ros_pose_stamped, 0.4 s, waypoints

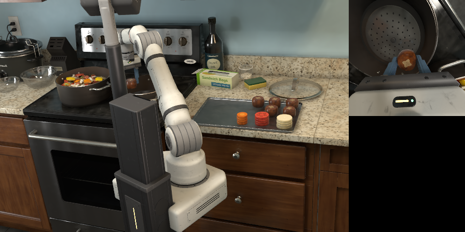R 335 603 111, -1 -1 -100, -93 37 1, 51. Base. Camera -996 -1084 923, 62 66 -43, 69 -71 -10
pose: {position: {x: 0.3346, y: 0.6026, z: 0.1107}, orientation: {x: 0.559, y: -0.829, z: 0.000, w: 0.006}}
gripper: {position: 0.0511}
base: {forward: 0.0000, left: 0.0000, turn_left: 0.000}

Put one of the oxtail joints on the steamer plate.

pose: {position: {x: 0.3341, y: 0.6019, z: 0.0549}, orientation: {x: 0.559, y: -0.829, z: 0.000, w: 0.005}}
gripper: {position: 0.0489}
base: {forward: 0.0003, left: 0.0000, turn_left: 0.000}
